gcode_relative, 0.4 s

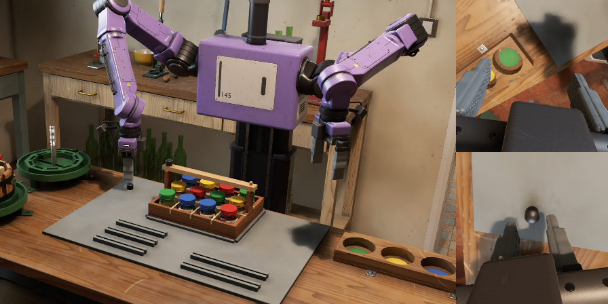R 388 -258 62, 0 0 -100, 94 34 0, 35. L 466 350 242, 0 0 -100, -74 -68 0, 94. Base. Camera 1813 606 789, -87 -34 -36, -38 92 6

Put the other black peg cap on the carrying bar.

T1 G91 G1 X-0.1 Y0.3 Z-22.4
